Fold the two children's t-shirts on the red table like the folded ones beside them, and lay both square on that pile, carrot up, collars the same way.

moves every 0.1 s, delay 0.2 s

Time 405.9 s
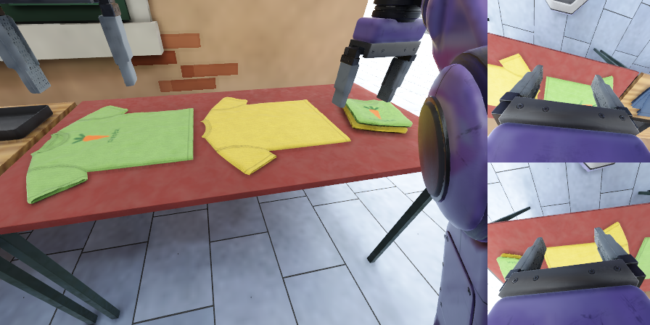C539 R558538347500600500403500474094e537510271 L450520318500600500403500474094e440509246 E486539

hold
R500499500 L500499500
R500495500e500495500 L500495500e500495500
R500490500e500489500 L500490500e500489500
R500483500e499483500 L500483500e500482499
R500477499e500478500 L500477500e500477500
R500472500e501474500 L500472500e500475502
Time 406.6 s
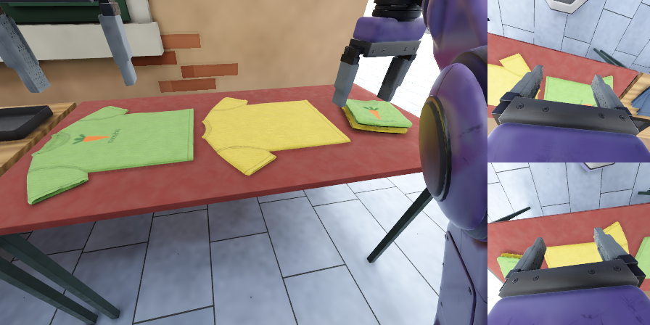C540 R558537347500600500403500474094e537510270 L450520318500600500403500474094e440509246 E486539

R500467500e504472501 L500467500e501475505
R500467500e504472501 L500467500e501475505
R500470500e502473500 L500469500e501474503
R500473500e500473500 L500472500e500473501
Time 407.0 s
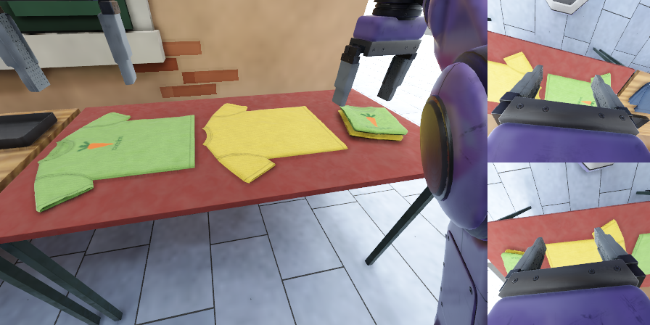C539 R558536347500600500403500474094e538509271 L450519318500600500403500474094e441508248 E486539

R500473500e500473500 L500473500e500473500
R500474500e499473500 L500474500e500473499
R500473500e500473500 L500473500e500473500
R500473500e500473500 L500472500e500473500
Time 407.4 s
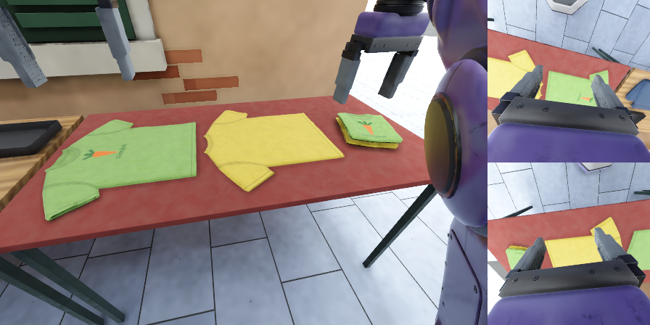C539 R558536347500600500403500474094e538510271 L450519318500600500403500474094e441509248 E486539

R500473500e500473500 L500472500e500473500
R500473500e500473500 L500472500e500473500
R500474500e499473500 L500474500e500472499
R500473500e500473500 L500473500e500472499
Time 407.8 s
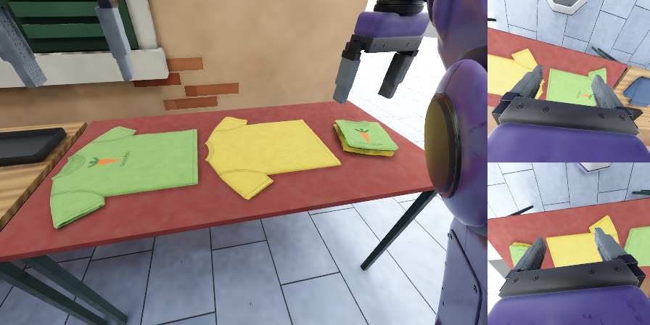C539 R558536347500600500403500474094e538510271 L450519318500600500403500474094e441509248 E486539

R500473499e500473500 L500473500e500472499
R500472499e500473500 L500472500e500473500
R500473499e500473500 L500473500e500473500
R500472500e500473500 L500473500e500473500
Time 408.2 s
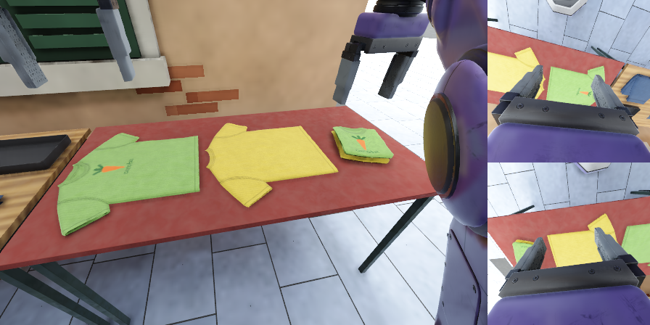C539 R558536347500600500403500474094e538509271 L450519318500600500403500474094e441508248 E486539

R500473500e500473500 L500473500e500473500
R500473500e500473500 L500473500e500473499
R500474500e500473500 L500473499e500473500
R500473500e500473500 L500473499e500473500
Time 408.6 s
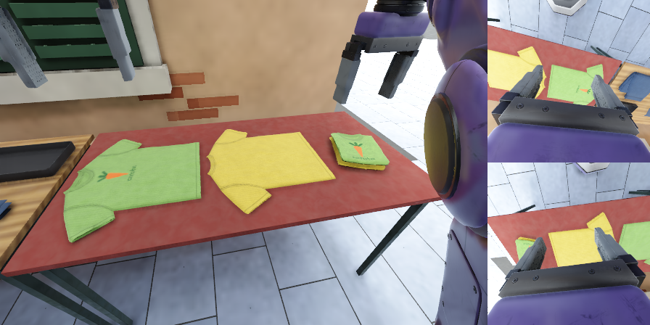C539 R558536347500600500403500474094e538510271 L450519318500600500403500474094e441509248 E486539

R500475500e499474500 L500475500e499473498
R500479500e496474499 L500479500e499471495
R500486500e496480499 L500485500e499477495
R500492500 Le499486497
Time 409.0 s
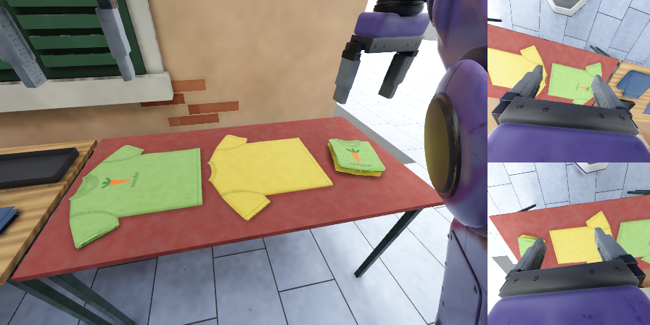C539 R558536347500600500403500474094e538510271 L450519318500600500403500474094e441509248 E486539

hold
hold
hold
E499506
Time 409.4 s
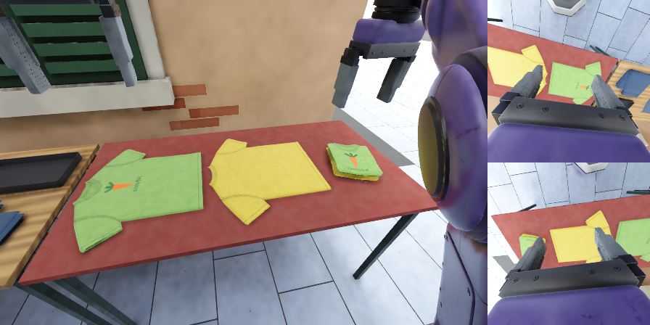C539 R559538347500600500403500474094e537510271 L450521318500600500403500474094e440509246 E486539

E494526
E487556
E482581
E480589
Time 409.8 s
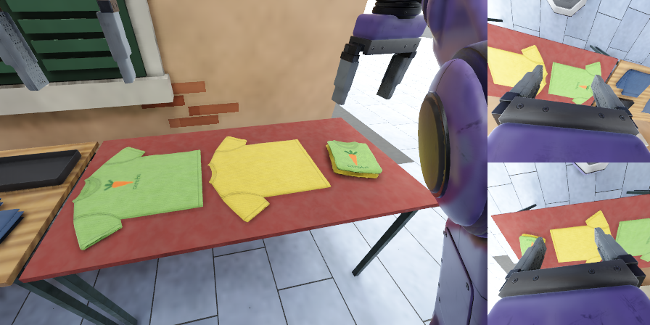C541 R558537348500600500403500474094e536510271 L450520318500600500403500474094e440508246 E485541

E484573
hold
hold
hold
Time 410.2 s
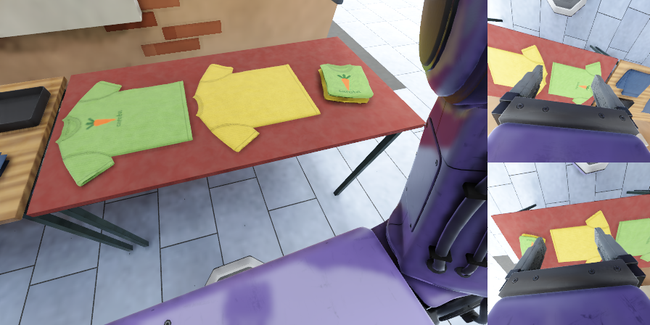C560 R549532356500600500406500467094e533504278 L444515319500600500406500467094e439503247 E481560

hold
hold
hold
hold
hold
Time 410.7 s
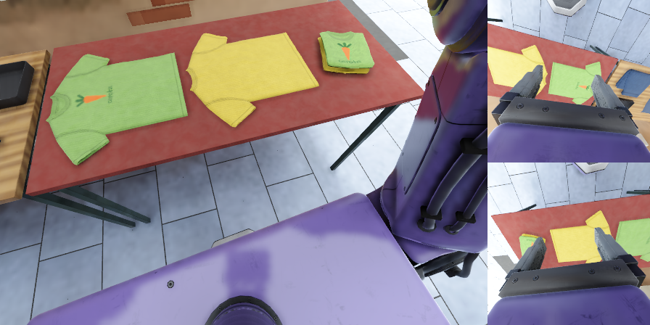C564 R547531358500600500406500465094e533503280 L442514319500600500406500465094e439502247 E480564

Re508496497
Re514494495
hold
hold
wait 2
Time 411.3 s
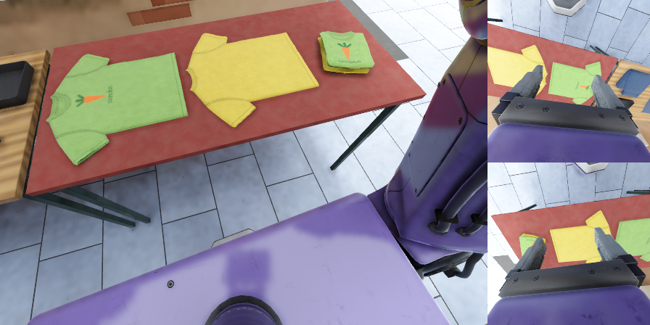C564 R547531358500600500406500465094e536502279 L442514319500600500406500465094e439502247 E480564

hold
B500500496
B500500487
B500500475
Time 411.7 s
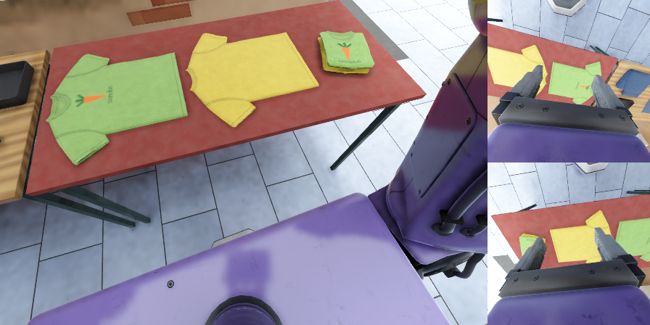C564 R547531358500600500406500465094e537502279 L442514319500600500406500465094e439502247 E480564

R502500500 L502499501 B500500465
B500500456
B500500447
L501500500 B500500439
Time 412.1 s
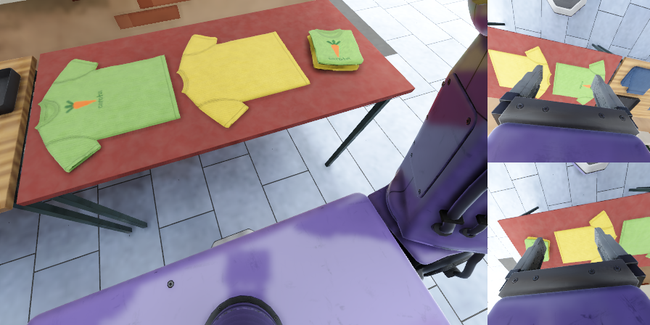C564 R547531358500600500406500465094e537502279 L442514319500600500406500465094e439502247 E480564

R501500499 B500500432
B500500426
L501500500 B500500421
B500500418
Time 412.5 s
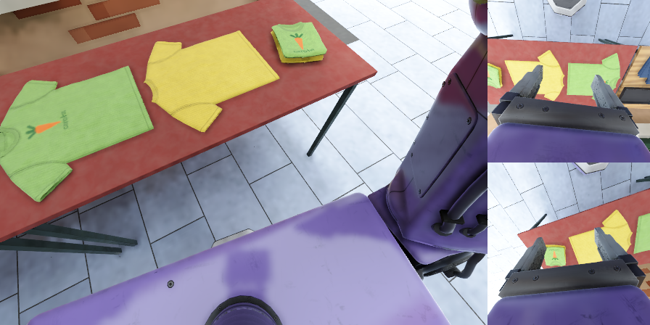C564 R548531358500600500406500465094e537502279 L443514319500600500406500465094e439502247 E480564

R501499499 L501500500 B500500416
B500500416
B500500416
B500500418
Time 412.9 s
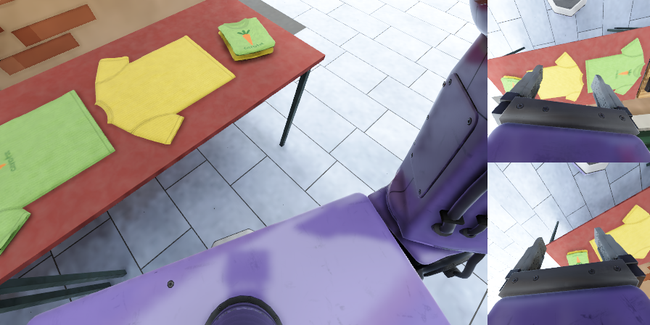C564 R548531358500600500406500465094e536502279 L443514319500600500406500465094e439502247 E480564

R500500500 B500500422
B500500427
B500500433
B500500440
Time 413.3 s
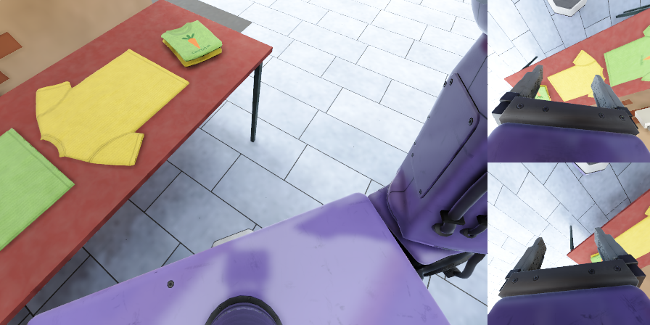C564 R548531358500600500406500465094e536501279 L443514319500600500406500465094e439502247 E480564

B500500448
L499499499 B500500457
R498500500 B500500467
B500500477
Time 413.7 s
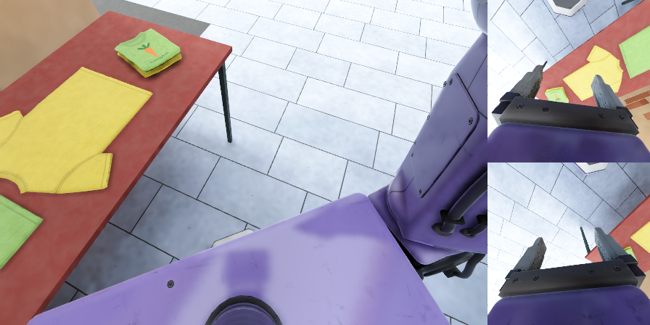C564 R548531358500600500406500465094e536501279 L443514319500600500406500465094e439502247 E480564

L498500499 B500500488
R498499500 B502500496
B509500500
B519500501
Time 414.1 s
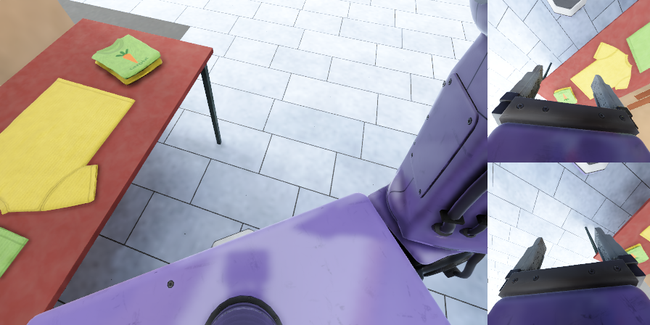C564 R547531358500600500406500465094e536502279 L443513319500600500406500465094e439502247 E480564

B529500501
B538500500
B547500500
R499501502 B555500500
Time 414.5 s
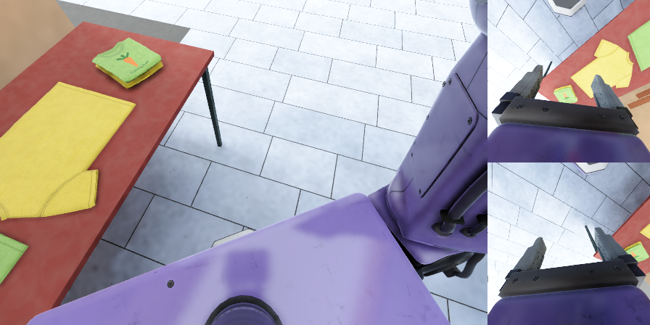C564 R547530358500600500406500465094e535502282 L442513319500600501406500465094e438502250 E480564

B561500500
B566500500
B569500500
B571500500
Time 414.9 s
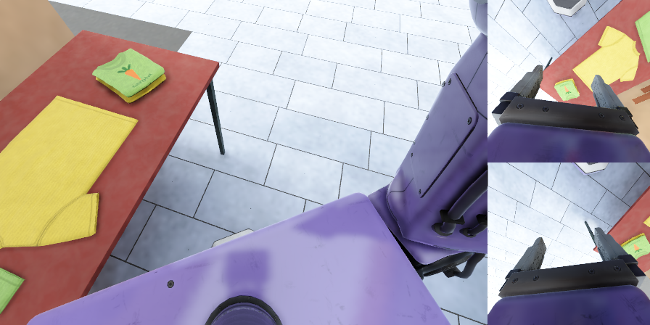C564 R547531358500600500406500465094e536502279 L442513319500600500406500465094e439502247 E480564

B572500500
B571500500
B569500500
B564500500
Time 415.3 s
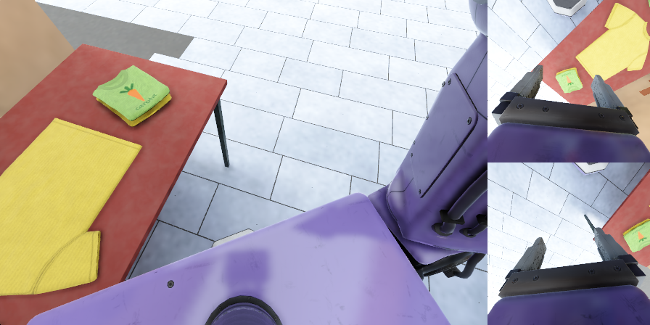C564 R547531358500600500406500465094e536502279 L442513319500600500406500465094e439502247 E480564

B559500500
B552500500
B545500500
B536500500
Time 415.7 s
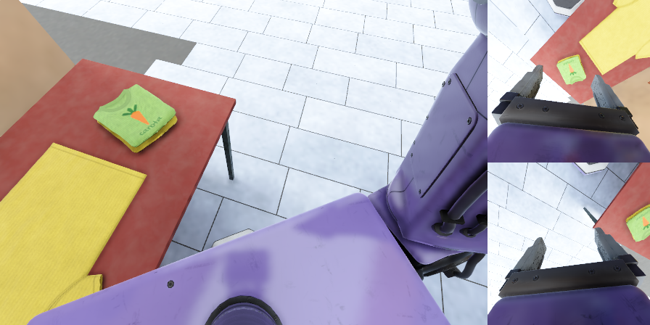C564 R547531358500600500406500465094e536502281 L442514319500600500406500465094e438502249 E480564

B526500500
B516500500
hold
B501500506
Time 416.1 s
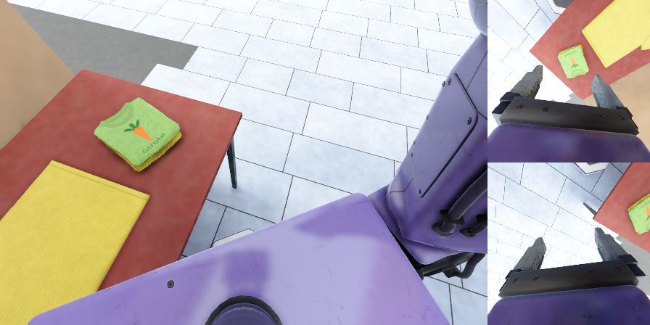C564 R547531358500600500406500465094e537501278 L442514319500600500406500465094e439502246 E480564

B499500515
B500500527
R497500501 L497501501 B500500538
B500500548
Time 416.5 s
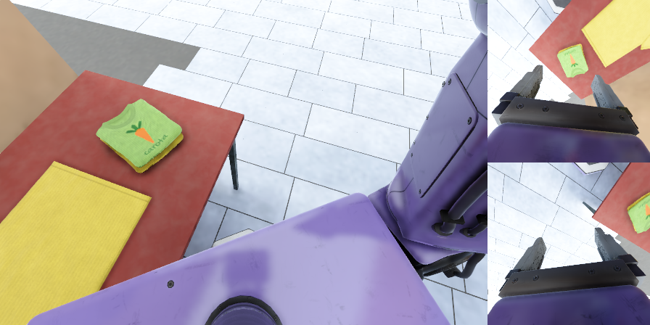C564 R547531358500600500406500465094e536502279 L442513319500600500406500465094e439502247 E480564

B500500557
R499499499 L499499497 B500500564
B500500570
R499500500 B500500575
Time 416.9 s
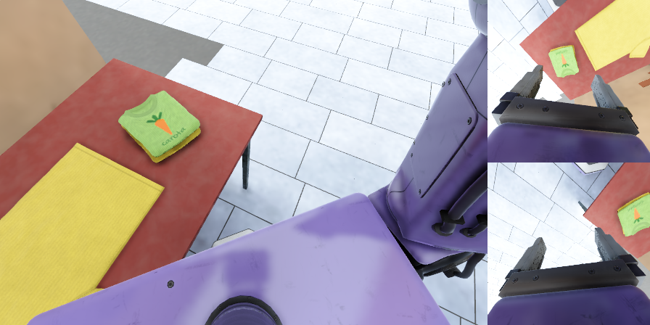C564 R547531358500600500406500465094e535502279 L442514319500600500406500465094e438502245 E480564

L499500500 B500500580
B500500583
B500500584
B500500584
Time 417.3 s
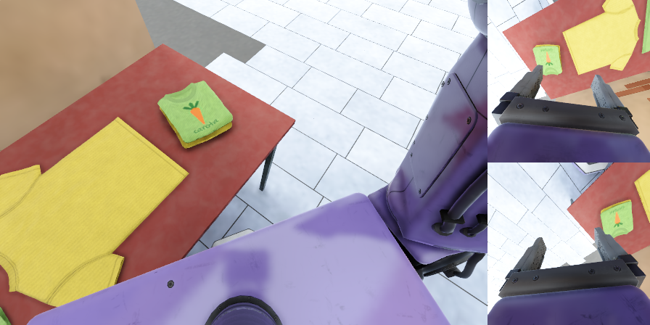C564 R547531358500600500406500465094e536502279 L442513319500600500406500465094e439502246 E480564

B500500582
B500500579
B500500574
B500500568
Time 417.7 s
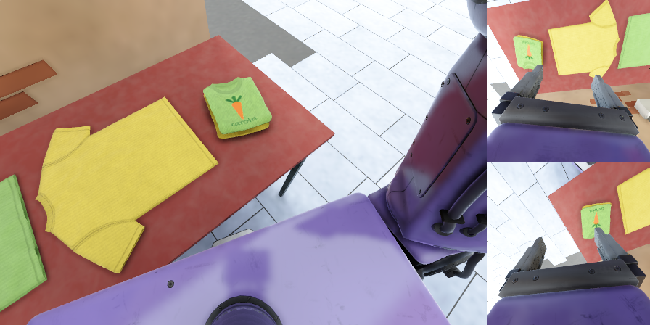C564 R547531358500600500406500465094e536502279 L442513319500600500406500465094e439502247 E480564

B500500560
B500500552
B500500543
L502500500 B500500534
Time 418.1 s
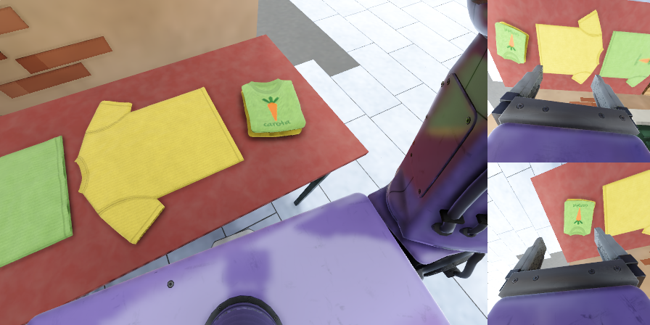C564 R547531358500600500406500465094e537502279 L442514319500600500406500465094e439502247 E480564

R502500500 B500500523
B500500512
R503500499 L502500501
R502500499
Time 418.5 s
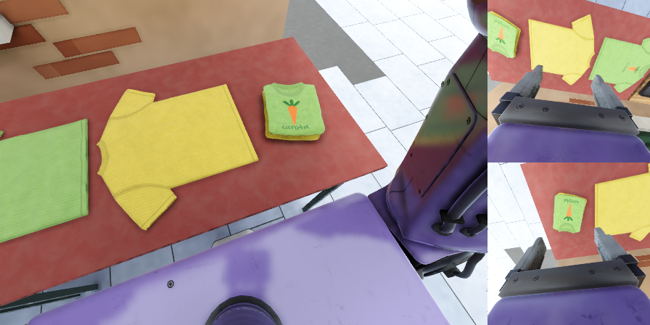C564 R547531358500600500406500465094e537502279 L442514319500600500406500465094e439502247 E480564

hold
hold
hold
E503500
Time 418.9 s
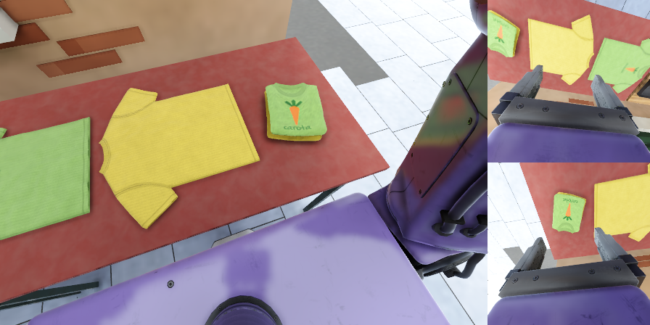C564 R547531358500600500406500465094e536502279 L442514319500600500406500465094e439502247 E480564

E521498
E548495
E571493
E576493
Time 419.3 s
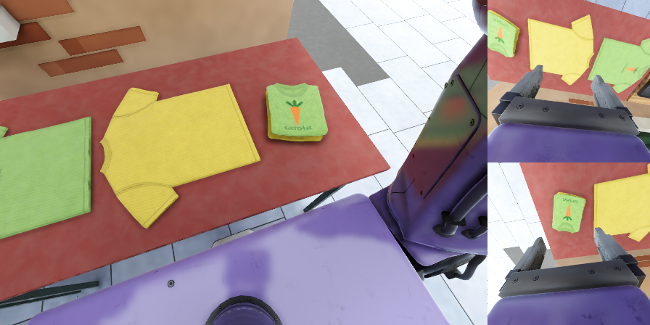C564 R549531357500600500406500467094e537502278 L444514320500600500406500467094e439502248 E481564

E558494
hold
hold
hold
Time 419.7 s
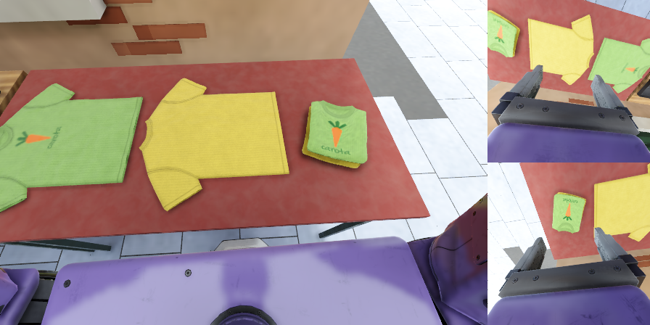C562 R581531339500600500400500495094e547502266 L469514332500600500400500495094e445502264 E497562

hold
hold
hold
R500512501500496500460 L498513499500504500460
R500525503500492500460 L496526499500509500460
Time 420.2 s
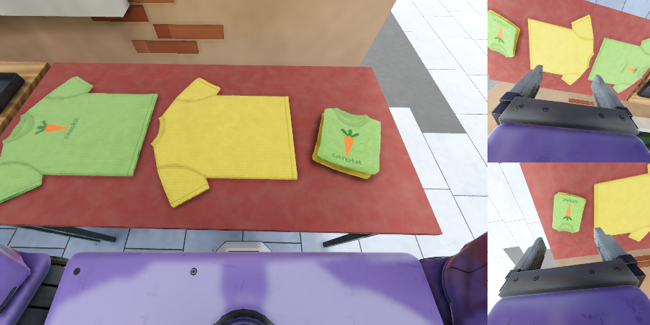C562 R586531334500600500400500500094e549502264 L474514334500600500400500500094e446502267 E500562

R499538504500489500467 L494538498500513500460
R498542505500487500500 L493543498500514500479e474494484
R496545505500486500500 L493547497500515500500e466497489
R496548505500485500500e493502499 L493549497500517500500e460501495
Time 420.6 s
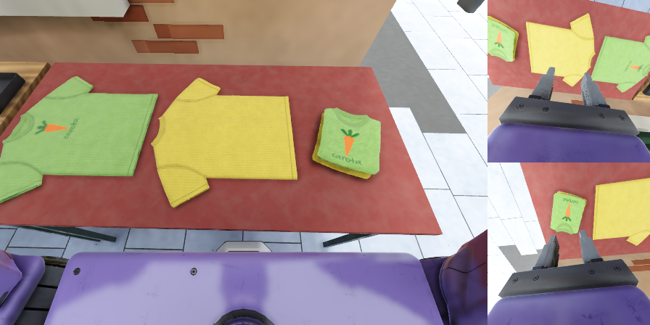C562 R586538335500600500400500493041e546503264 L473521333500600500400500507052e443501263 E500562

R495550504500484499500e498500497 L492552496500518500500e453507503
R494552504500483499500e504498495 L492554495500519500500e446514512
R493553503500482500500 L492556493500520500500e441521520
R491554503500481500500e506498500 L492557493501521500500e441529526
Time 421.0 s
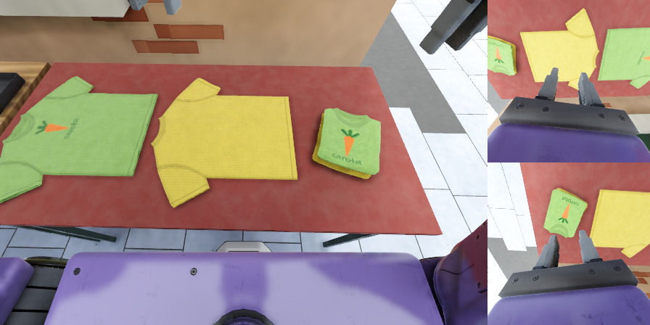C562 R585554337500600500403500476041e544503264 L471537332500600500403500526040e431500261 E500562

R489554503500480500500e508498501 L491558492501522499500e444535529
R488554502501480500500 L491559492500522499500e452536525
R488554501501479500500 L491559490500522500500e461533519
R487554500501479500500 L491559489500523500500
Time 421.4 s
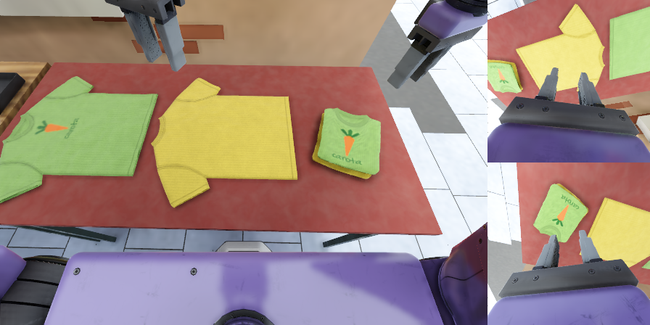C562 R582572338500600499410500456041e546503264 L468557330500600500412500548040e411509269 E500562

R486553500500479500500 L492559488500523500500
R485552499500479500500 L492559488500524500500
R484550499500479500500e511503513 L492558488500524500500
R484548498500479500500e514503513 L492557488500524500500
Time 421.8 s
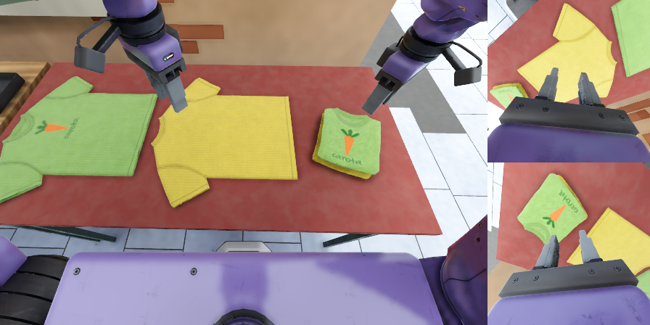C562 R578590338500600500424500435041e547503267 L465576327500600500428500569040e399519274 E500562

R482545497501480500500 L492555487500522500500
R480543495500481500500 L492554486500520500500
R476541493500482500500 L492552485500518500500
R473540490500482500500 L492550484500516500500
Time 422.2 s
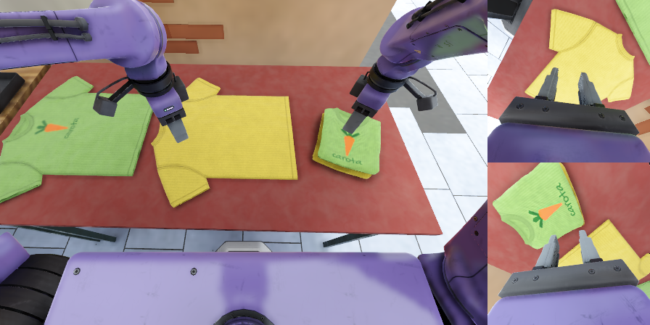C562 R572607338500600500442500419041e551505272 L462596323500600500450500586040e393528278 E500562

R471538488501483500500 L493547484500515500500
R471536486501483500500 L494545483500514500500
R470533485500484500500 L494542482500514500500e490523505
R469531484500485500500 L494540481500514500500
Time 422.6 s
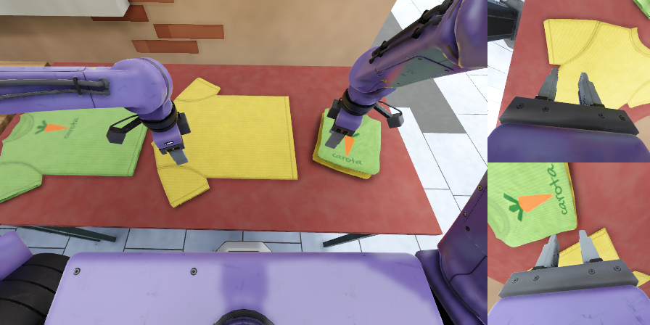C562 R564620335500600500460500408041e551507276 L460613318500600500468500595040e388536280 E500562

R469528484500486500500 L494537482500513500500
R469526483500486500500 L495535482500512500500
R471523484500487501500e496506507 L496532483500511500500
R472521484500488501500e496506507 L497529483500511500500
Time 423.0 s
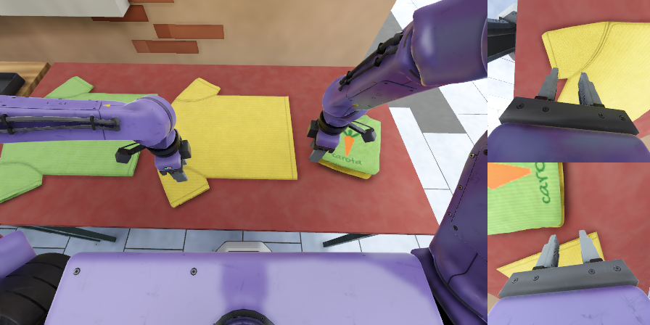C562 R553631330501600500477500403041e548509279 L458627312500600500484500599040e385543281 E500562

R474518486500488501500 L497526485500510500500
R476516487500490500500 L497523486500509500500
R483511490500493500500 L497516490500506500500
hold
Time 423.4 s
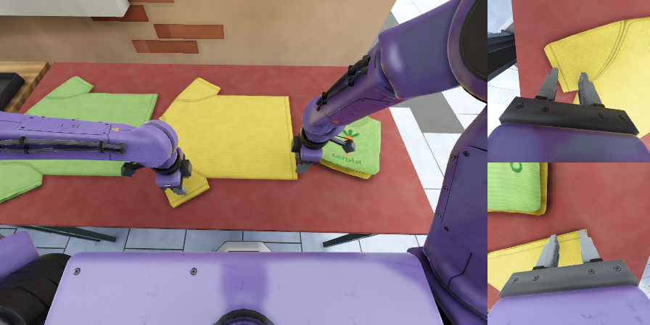C562 R544639325500600500492500400041e546512282 L456637306500600500496500600040e384548282 E500562

hold
hold
hold
hold
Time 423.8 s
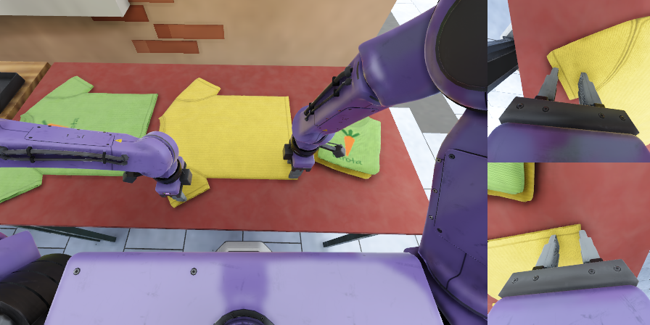C562 R540642322500600500498500400041e544513282 L456641304500600500502500600040e384550283 E500562

R500502501 L500502501
R500507502 L500507501
R500511503 L501511501
R500513502 L500513501
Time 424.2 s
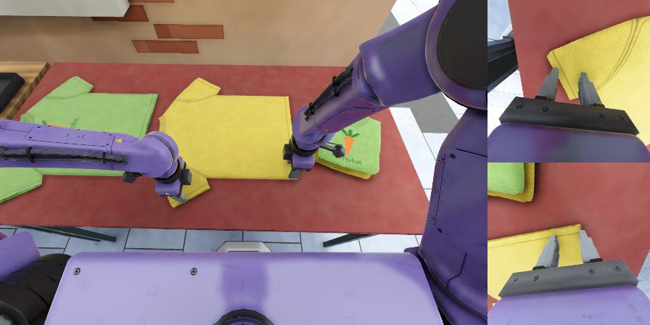C562 R540642322500600500498500400041e544513283 L456642304500600500502500600040e384550283 E500562

R500511501 L500512500
R500509500 L500509500
R500506500 L500507500
R500505500
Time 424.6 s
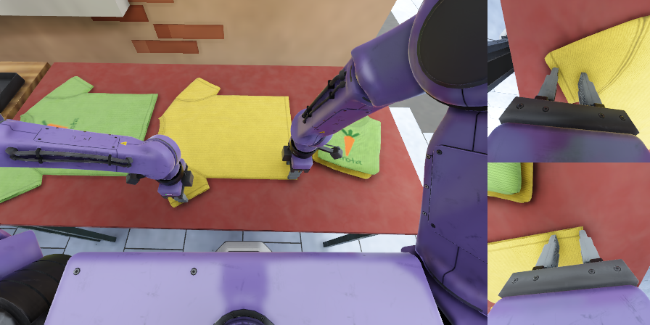C562 R539646323500600500498500400040e544516286 L456646304500600500502500600040e385551285 E500562

R500504500 L500504500500500499500
L500503500
R500503500 L500502500
hold
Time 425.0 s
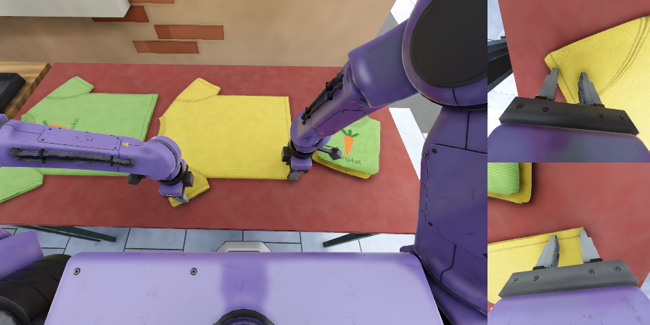C562 R540646324500600501498501400040e543516287 L456646305500600500502500600040e385552285 E500562

R500502500
hold
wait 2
R500502500499500500493 L500502500500500500493
hold
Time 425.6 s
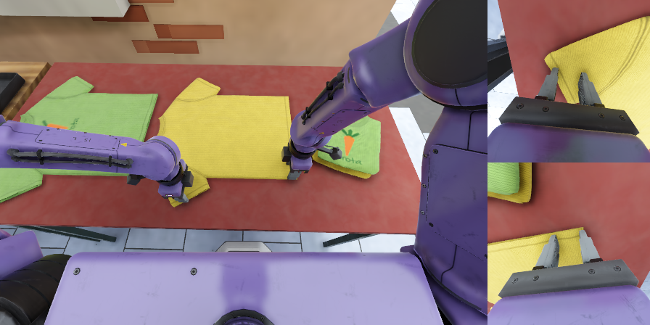C562 R540646323500600501498501400040e544516286 L456646304501600500502500600040e384552285 E500562

R500503499499500500493 L500502500500500500493
hold
R500502499500500500493 L500502500500500500493
hold
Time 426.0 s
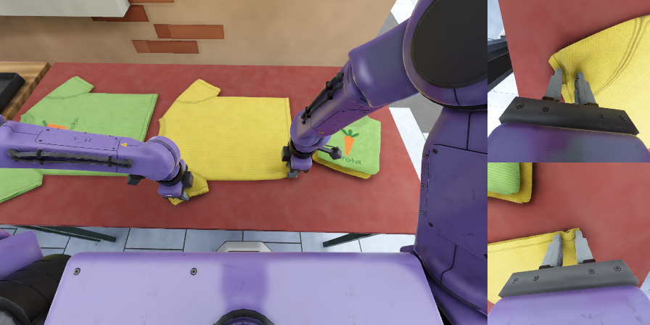C562 R539646323500600500498500400027e543516286 L456646304501600500502500600026e384552285 E500562

R500502499499500500493 L500502500500500500493
R500503499
R500503500499500501495 L500502501500500500495
hold
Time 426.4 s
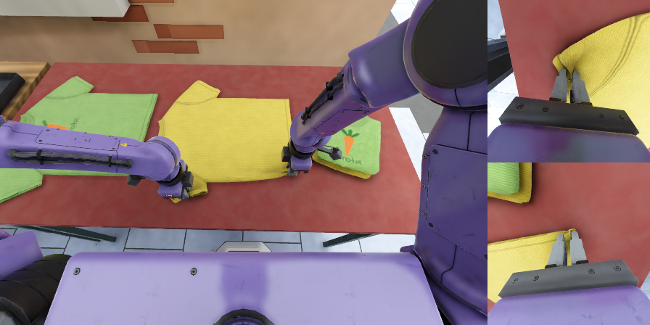C562 R539646323500600500498500400013e543516286 L456646304501600500502500600013e384552285 E500562

R500502499500500500497 L500502501500500501497
hold
R500503500
hold
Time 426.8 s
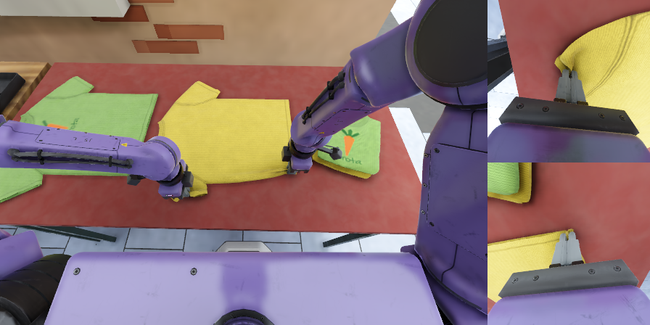C562 R539646323500600501498501400004e544516287 L456646304500600500502500600004e384551285 E500562

R500503500499499500497
L500502500500500500504
R500502499
R500502499499500501504
